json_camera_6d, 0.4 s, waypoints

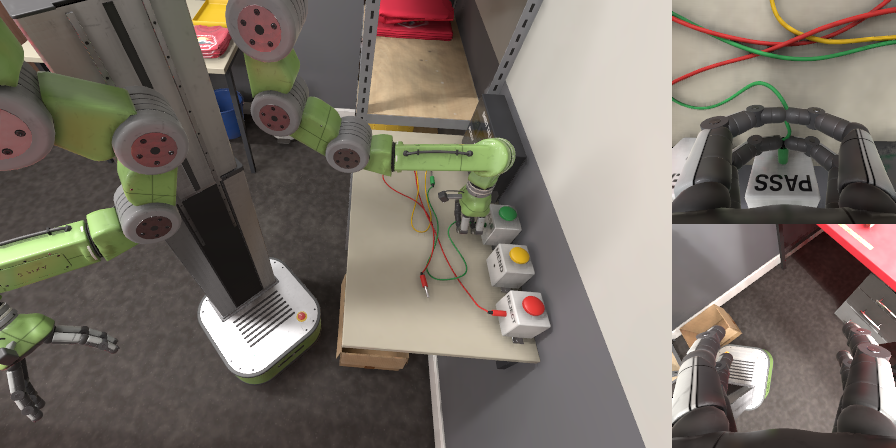R -493 285 627, 48 75 46, -65 65 -39, 126, tips 18 -74 147, 18 74 147, -18 74 147, -18 -74 147. L 354 3 914, 8 58 81, 8 -81 58, 0, tips 18 7 128, 18 -5 127, -18 -9 130, -18 9 130. Base. Camera 776, 2 -57 -82
{"right": {"position": [-0.493, 0.285, 0.627], "rotation": [0.589, 0.111, -0.800, -0.653, 0.649, -0.390], "gripper": 0.126, "thumb": [0.018, -0.074, 0.147], "index": [0.018, 0.074, 0.147], "middle": [-0.018, 0.074, 0.147], "ring": [-0.018, -0.074, 0.147]}, "left": {"position": [0.354, 0.003, 0.914], "rotation": [-0.994, -0.020, 0.112, 0.081, -0.814, 0.575], "gripper": 0.000, "thumb": [0.018, 0.007, 0.128], "index": [0.018, -0.005, 0.127], "middle": [-0.018, -0.009, 0.130], "ring": [-0.018, 0.009, 0.130]}, "base": [0.000, 0.000, 0.000]}

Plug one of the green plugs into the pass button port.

{"right": {"position": [-0.495, 0.285, 0.627], "rotation": [0.588, 0.110, -0.802, -0.653, 0.650, -0.389], "gripper": 0.126, "thumb": [0.018, -0.074, 0.147], "index": [0.018, 0.074, 0.147], "middle": [-0.018, 0.074, 0.147], "ring": [-0.018, -0.074, 0.147]}, "left": {"position": [0.318, -0.040, 0.909], "rotation": [-0.995, 0.028, 0.096, 0.031, -0.826, 0.562], "gripper": 0.025, "thumb": [0.018, 0.020, 0.131], "index": [0.018, -0.020, 0.130], "middle": [-0.018, -0.020, 0.131], "ring": [-0.018, 0.020, 0.131]}, "base": [0.000, 0.000, 0.000]}
